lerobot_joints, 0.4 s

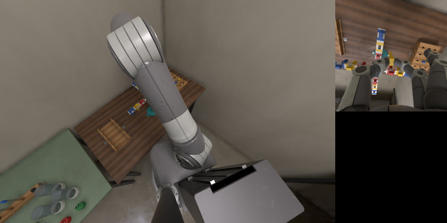R joints -33 31 -34 86 -6 77 29, 656 87 325, 5 -4 -100, 60 -80 6, 7, tips 0 -15 175, 30 94 176, 0 15 177, -30 94 176. Torso joints 757. Base. Camera 3 133 869, 47 -18 -86, -36 -93 0
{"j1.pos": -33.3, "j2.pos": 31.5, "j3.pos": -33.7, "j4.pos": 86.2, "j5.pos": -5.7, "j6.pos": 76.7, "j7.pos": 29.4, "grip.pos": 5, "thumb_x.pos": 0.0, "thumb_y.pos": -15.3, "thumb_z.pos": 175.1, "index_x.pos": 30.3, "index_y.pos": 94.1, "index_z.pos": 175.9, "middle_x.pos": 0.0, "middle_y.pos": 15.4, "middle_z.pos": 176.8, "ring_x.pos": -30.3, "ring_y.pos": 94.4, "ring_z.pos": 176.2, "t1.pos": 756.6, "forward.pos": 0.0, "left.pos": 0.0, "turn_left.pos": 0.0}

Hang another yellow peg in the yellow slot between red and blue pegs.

{"j1.pos": -38.7, "j2.pos": 32.4, "j3.pos": -35.0, "j4.pos": 87.5, "j5.pos": -5.0, "j6.pos": 76.3, "j7.pos": 41.8, "grip.pos": 0, "thumb_x.pos": 0.0, "thumb_y.pos": 5.9, "thumb_z.pos": 165.4, "index_x.pos": 30.3, "index_y.pos": 94.1, "index_z.pos": 175.9, "middle_x.pos": 0.0, "middle_y.pos": -15.6, "middle_z.pos": 161.0, "ring_x.pos": -30.3, "ring_y.pos": 94.3, "ring_z.pos": 176.3, "t1.pos": 756.6, "forward.pos": 0.0, "left.pos": 0.0, "turn_left.pos": 0.0}
